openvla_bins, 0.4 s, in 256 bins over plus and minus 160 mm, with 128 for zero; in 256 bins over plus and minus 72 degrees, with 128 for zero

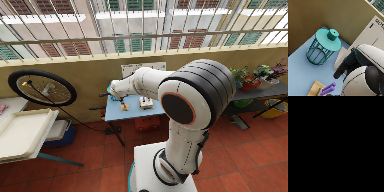R -176 31 798, 0 66 75, -15 -74 65, 28, tips 22 32 177, 22 101 178, 9 62 105, -14 57 94, -30 55 85. Base. Head -9 49. Camera 1615, 0 -66 -75

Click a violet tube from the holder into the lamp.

128 134 135 128 128 128 51 128 128 128 128 128 128 128 128 128 128 128 128 128 128 128 128 128 128 128 128
